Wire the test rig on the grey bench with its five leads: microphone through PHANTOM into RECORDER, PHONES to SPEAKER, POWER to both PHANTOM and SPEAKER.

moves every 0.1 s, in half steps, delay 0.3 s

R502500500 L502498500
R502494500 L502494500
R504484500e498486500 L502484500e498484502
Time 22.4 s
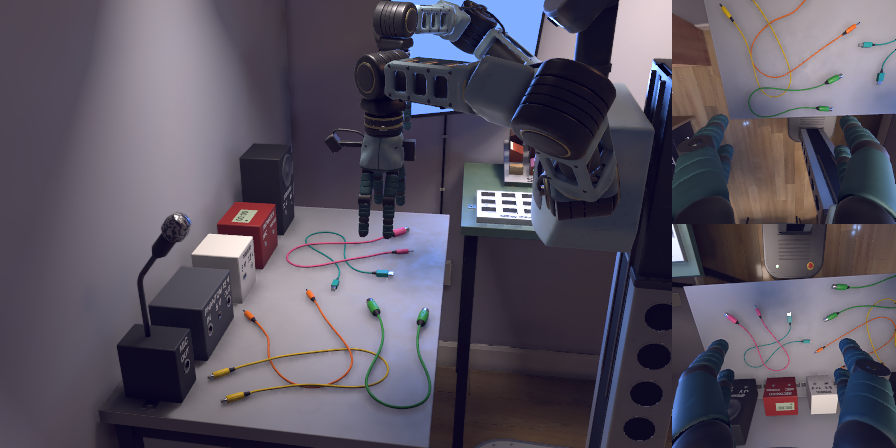C525 R525600582500600500477500403112t519434631i519566631m481566631r481434631e572558641 L515609499500600500523500597112t519566631i519434631m481434631r481566631e563552440

R504468500e500468500 L504468500e498466502
R504450502e500452500 L504450502e498450502
R502438502e500444498 L504436502e500444504
R502436502e500446498 L502434502e500444504
R502440500e498448498 L502440500e500446502
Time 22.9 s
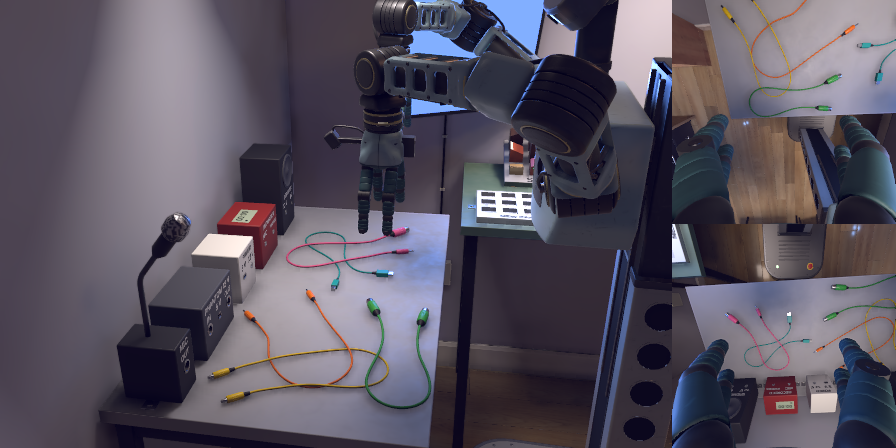C525 R525597582500600500477500403112t519434631i519566631m481566631r481434631e572556641 L514606499500600500523500597112t519566631i519434631m481434631r481566631e563550440

R502446500e498450500 L502448500e498448502
R502448500e498448500 L502448500e498446502
R502448500e498448500 L504448500e498446502
R504446500e500446500 L504446500e500446502
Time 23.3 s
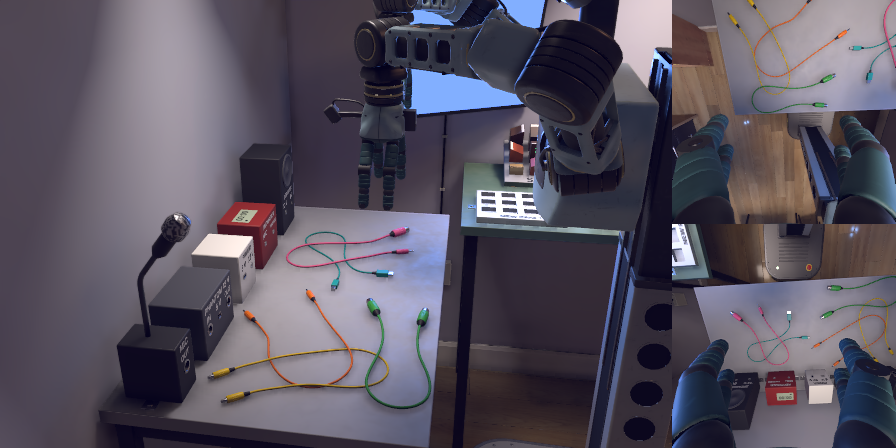C525 R525586582500600500477500403112t519434631i519566631m481566631r481434631e572544641 L515595499500600500523500597112t519566631i519434631m481434631r481566631e563538440

R504448500e500450500 L504448500e498448502
R504452502e500452502 L502452500e498450502
R502462502e498454504 L502462500e496452500
hold
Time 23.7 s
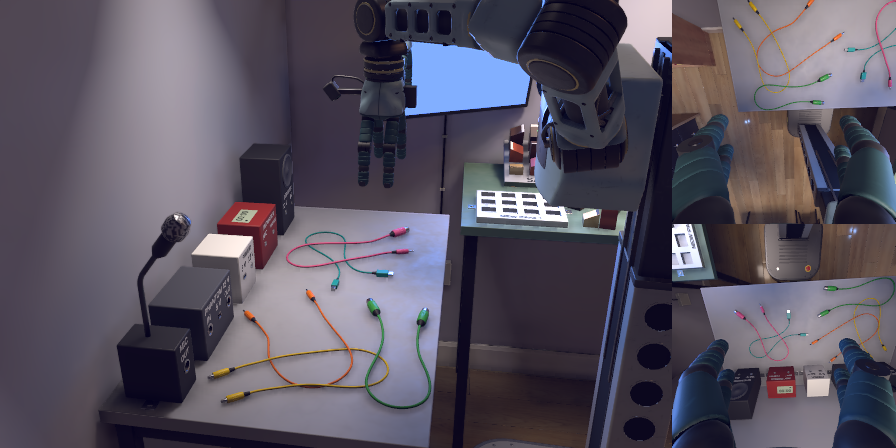C525 R525577582500600500477500403112t519434631i519566631m481566631r481434631e572535641 L515586499500600500523500597112t519566631i519434631m481434631r481566631e563529440

hold
hold
hold
R511504513501490508500 L494498483504484502500t500495500i500505500m500505500r500495500
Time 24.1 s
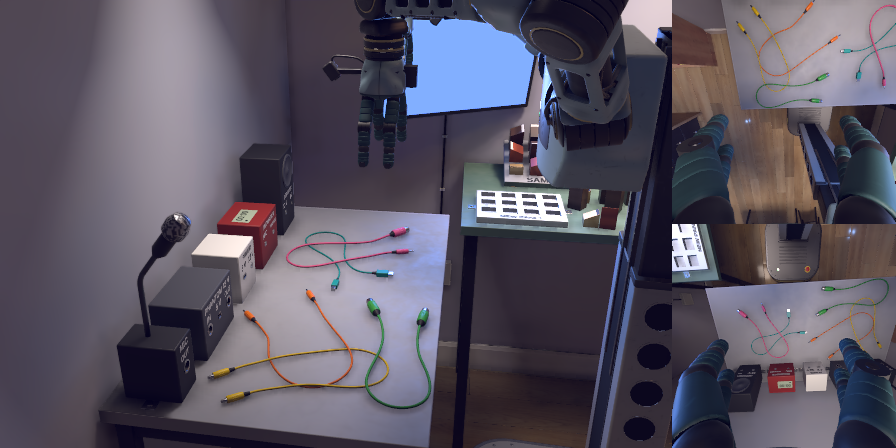C525 R525571582500600500477500403112t519434631i519566631m481566631r481434631e572529641 L515580499500600500523500597112t519566631i519434631m481434631r481566631e563523440

R521516530502476516500 L482502460508466503500t500488500i500512500m500512500r500488500
R536536562503452532500 L464514422516434504500t500488500i500512500m500512500r500488500
R549552587501430546500 L452528395520408502500t500489500i500511500m500511500r500489500
R557564608494416556500e657600637 L450550380524390498500t500489500i500511500m500511500r500489500
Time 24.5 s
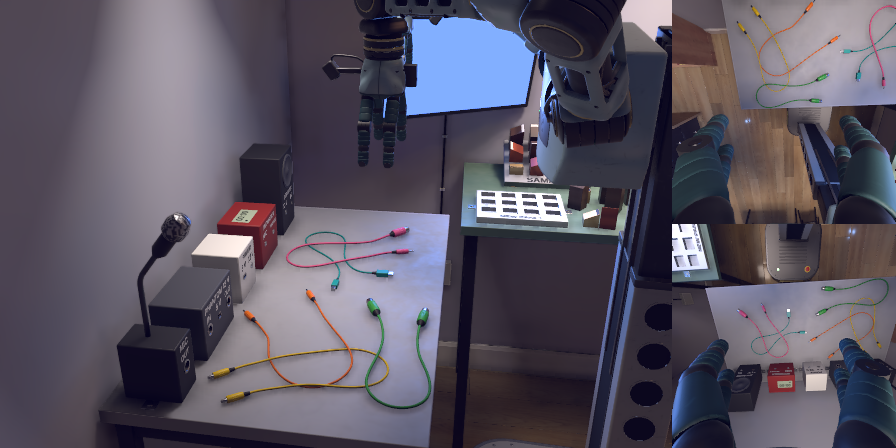C525 R525572583499600500478500402112t519434631i519566631m481566631r481434631e573529642 L514580499500600501521499598112t519565631i519435631m481435631r481565631e563524439

R562570619488408561500 L455570385527384493500t500489500i500511500m500511500r500489500
R566574623480406558500 L465592406527390487500t500489500i500511500m500511500r500489500
R570574624474408556500 L473608431528396481500t500489500i500511500m500511500r500489500
R580574621473422548500 L480620462527406475500t500489500i500511500m500511500r500489500
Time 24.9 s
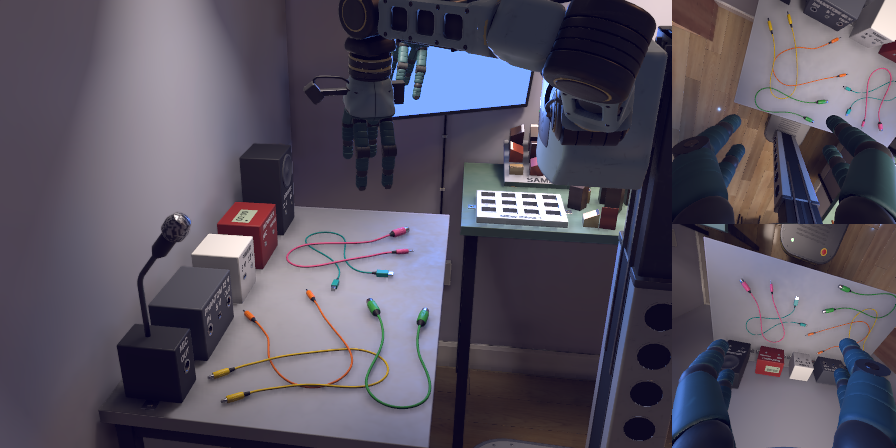C525 R531579595476597495513499401112t519434631i519566631m481566631r481434631e588539659 L506584483497599512475488596085t519550631i519449631m481449631r481551631e568536429

R595572618476438538500e714616435 L487626485523412470500t500488500i500511500m500511500r500489500
R613572610483462524500e678594410 L492632515521420468500t500488500i500512500m500512500r500488500
R625566597491480511500e647576398 L498634540518428466500t500495500i500512500m500512500r500488500
R611554574 L503630569514438465500t500495500i500506500m500506500r500494500
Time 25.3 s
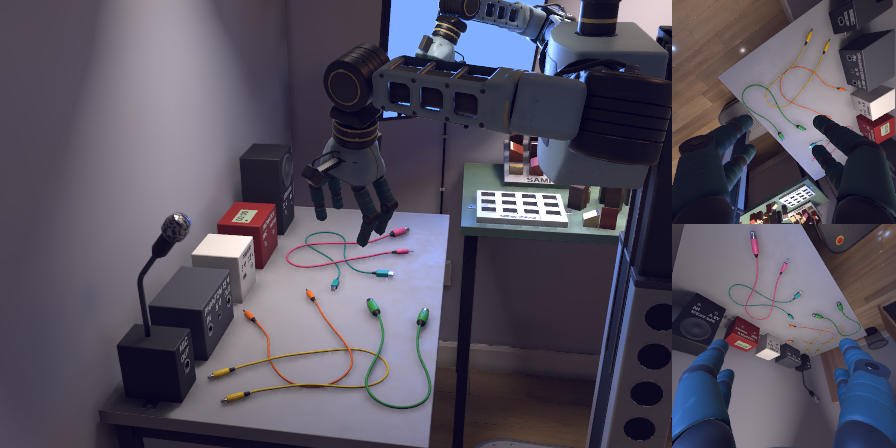C525 R542592615457582463563498422112t519434631i519566631m481566631r481434631e631566669 L501601471495596527423479560058t519536631i519461631m481461631r481539631e572550422

R585538551 L509624591510446465500t500498499i500502499m500502499r500498499
R549522529502498498500 L517616614503454466500t500492498i500507498m500507498r500493498
R523510514 L521606629497462468500t500499499i500502499m500502499r500498499
L526596641491470471500t500496499i500508498m500508498r500492498
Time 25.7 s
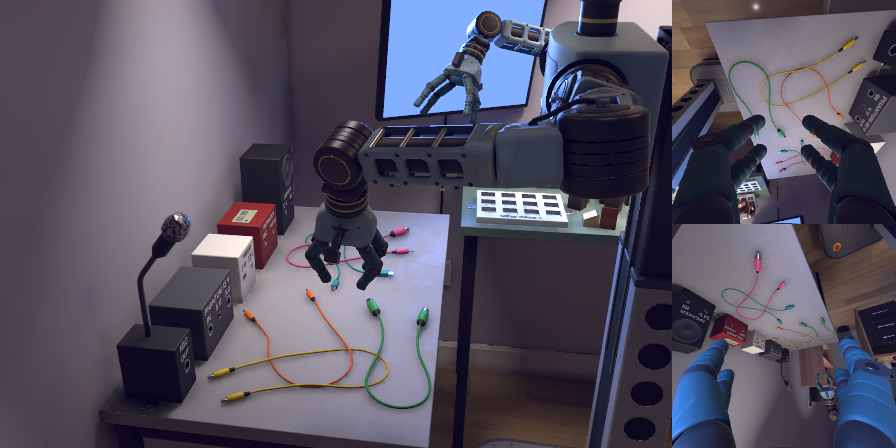C525 R561603632455573449575500434112t519434631i519566631m481566631r481434631e659580653 L500623476501593537402493520036t519526631i519474632m481474632r481526632e567561422

L531586646485476474500t500502501i500499501m500499501r500501501
L538574645480480482500t500502501
L542566637473484489500
L544558625468488499500
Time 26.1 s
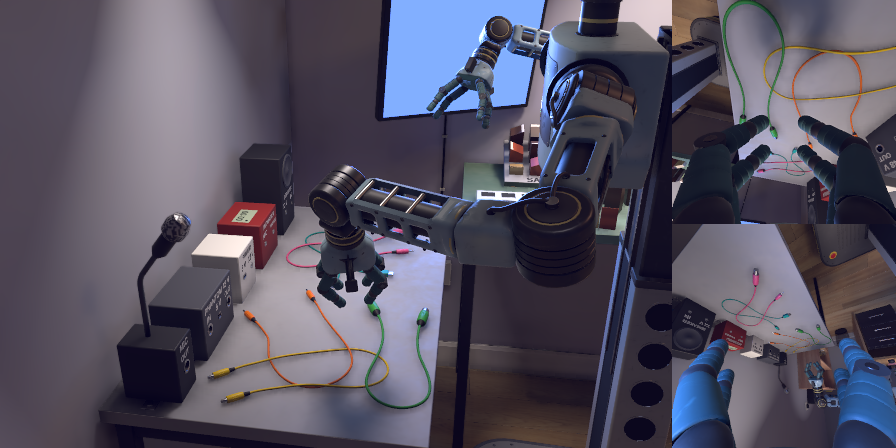C525 R567606635456574449576501435112t519434631i519566631m481566631r481434631e664582648 L503643496511592538401513496028t519522630i519478630m481478630r481523630e559589430

L543552611465490507500
L535546592462492516500
L527540573464494522500
L515530548472496523500
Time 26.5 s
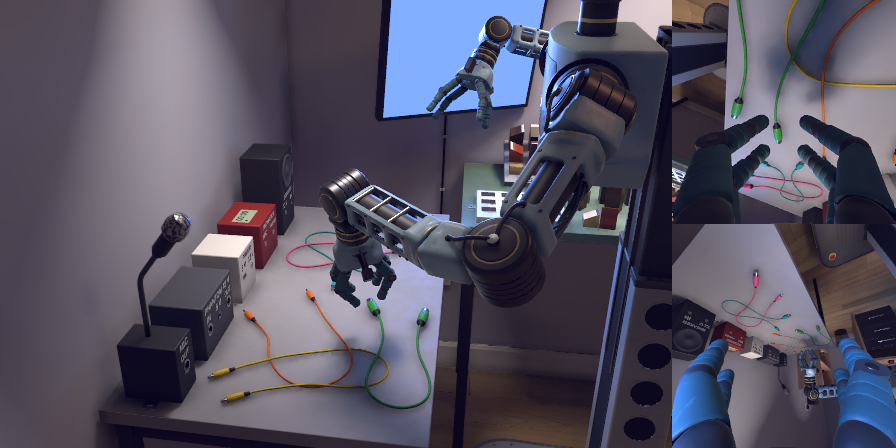C525 R567606636456574449576500435112t519434631i519566631m481566631r481434631e664582648 L510657522515596523404520482031t519524631i519476631m481476631r481524631e548607451

L507518529480498520500
hold
L502502502495500506500
hold
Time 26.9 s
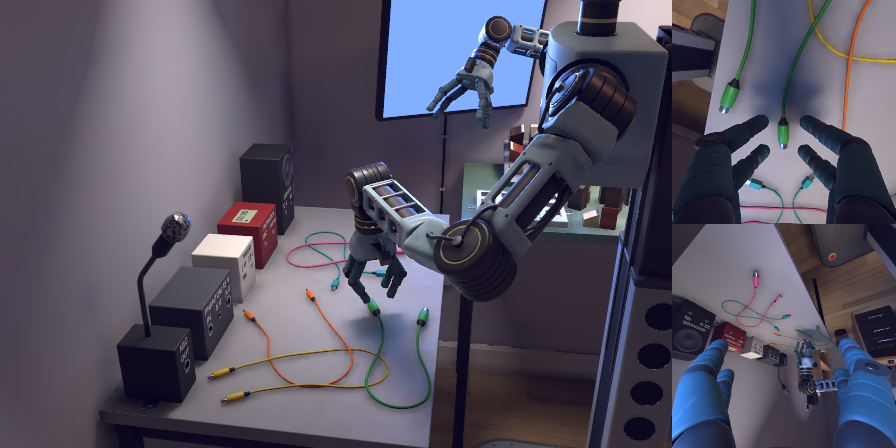C525 R567606636456574449576500435112t519434631i519566631m481566631r481434631e664582648 L514663534504600503403504476031t519524631i519476631m481476631r481524631e544612463

L502500498
hold
hold
hold
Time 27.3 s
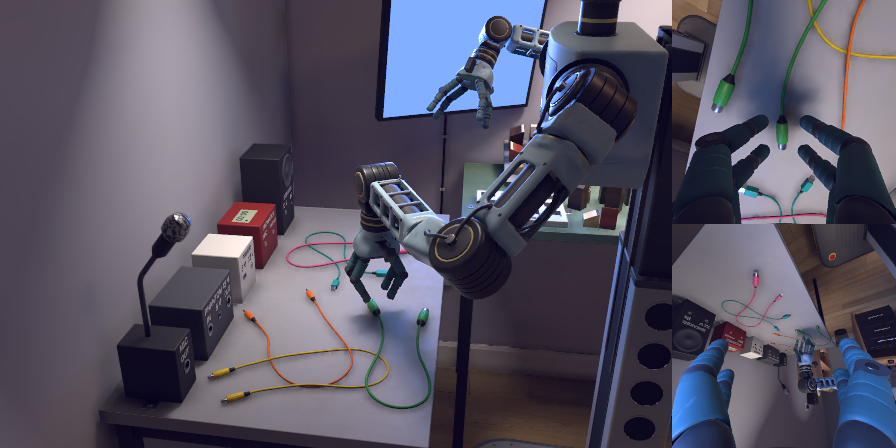C525 R567606636456574449576500435112t519434631i519566631m481566631r481434631e664582648 L514664535500600500403500476031t519524631i519476631m481476631r481524631e544612464

hold
R502498496 L502498496
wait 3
R502498498 L504506496500498500500
L506514497
L506526497
L504538496
L502546496
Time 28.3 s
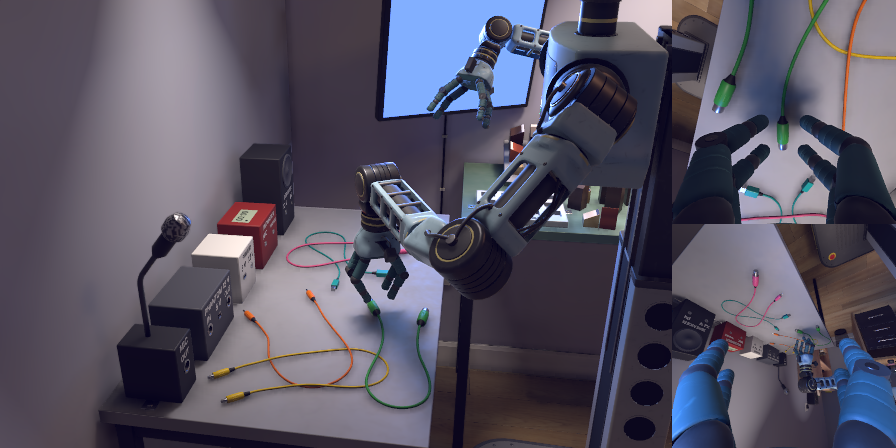C525 R567606636456574449576500435112t519434631i519566631m481566631r481434631e664582648 L514664535500600500403500476031t519524631i519476631m481476631r481524631e544612464

L500546498
L500538498
L500526498
L502514498
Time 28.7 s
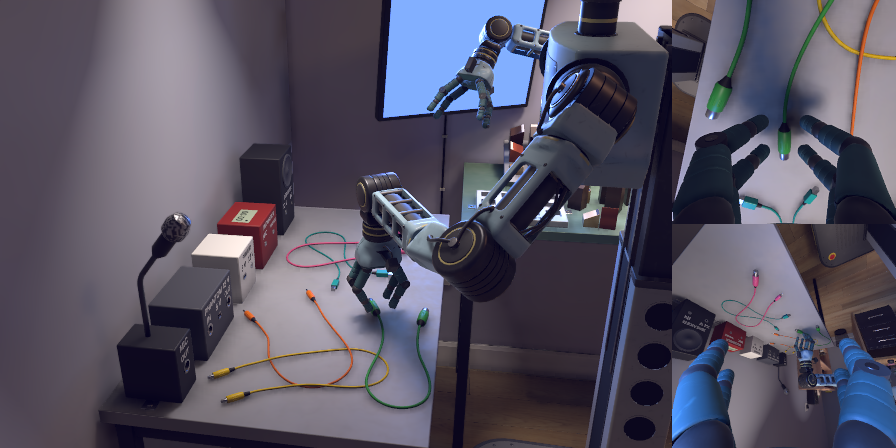C525 R567606636456574449576500435112t519434631i519566631m481566631r481434631e664582648 L515670534500600500403500475031t519524631i519476631m481476631r481524631e545613464

hold
hold
hold
L500502498t500495500i500506500m500506500r500494500
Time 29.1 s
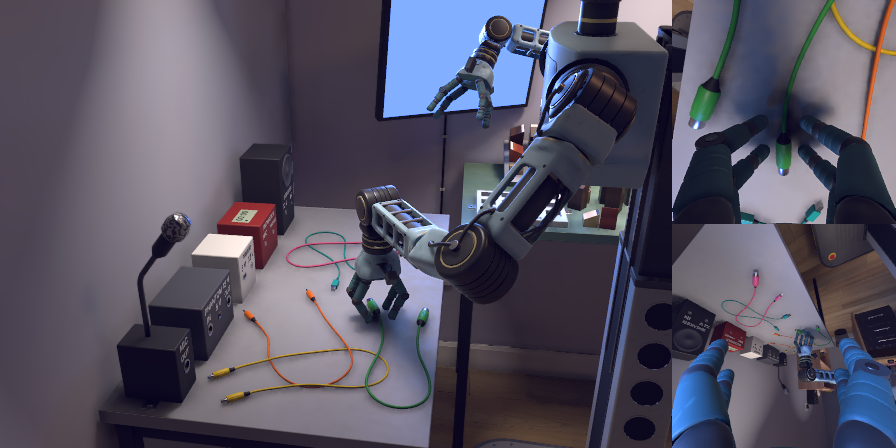C525 R567606636456574449576500435112t519434631i519566631m481566631r481434631e664582648 L515675534500600500403500475031t519524631i519476631m481476631r481524631e546614465

L500506498
Lt500495500
Lt500495500i500506500m500506500r500494500
Lt500495500i500505500m500505500r500494500
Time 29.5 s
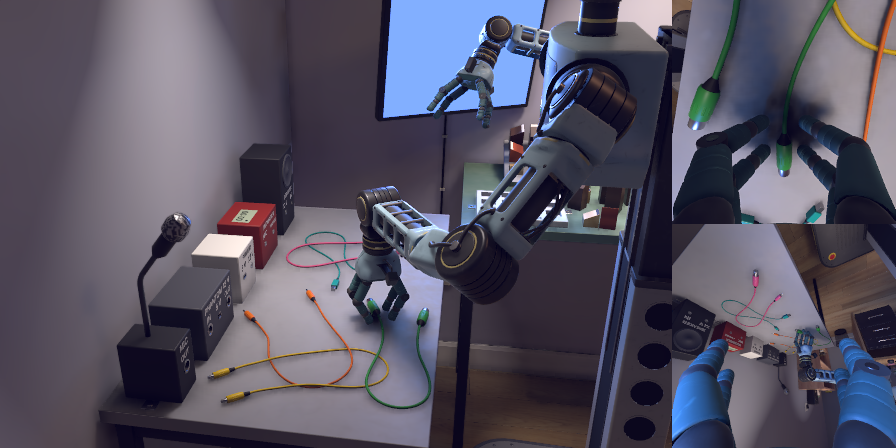C525 R567606636456574449576500435112t519434631i519566631m481566631r481434631e664582648 L515676534500600500403500475027t519522631i519478631m481478631r481522631e546615465

Lt500495500i500506500m500506500
Lt500495500i500506500m500501500r500499500
Lt500495500i500506500
Lt500495500i500506500
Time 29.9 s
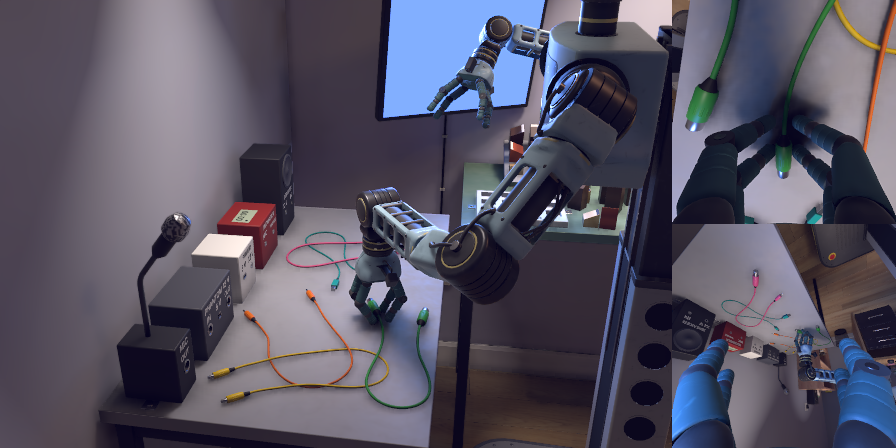C525 R567606636456574449576500435112t519434631i519566631m481566631r481434631e664582648 L515676534500600500403500475014t519515631i519485631m481484632r481516632e546615465

Lt500495500i500506500
Lt500495500i500506500
Lt500494499i500507499
Lt500497499i500504498m500503499r500497499
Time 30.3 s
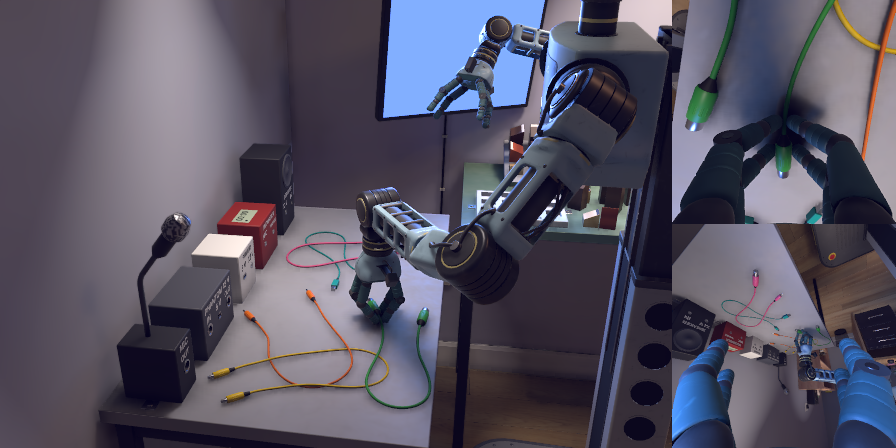C525 R567606636456574449576500435112t519434631i519566631m481566631r481434631e664582648 L515676534500600500403500475003t519510631i519491632m481484632r481516632e546615465

Lt500491496i500513494m500512496r500487496
Lt500485493i500521489m500521491r500479491
Lt500482491i500526485m500525488r500475488
hold
